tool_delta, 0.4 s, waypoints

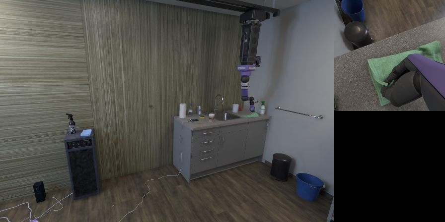R 1506 691 2749, 52 73 45, -36 66 -65, 0, tips 18 40 122, 21 53 120, 5 45 116, -12 48 115, -24 51 106. Base. Camera 772, 0 24 97, 100 0 0

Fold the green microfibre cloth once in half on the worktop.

R488499526484503477500t502507497i499491496m500500500r500500500l500501500
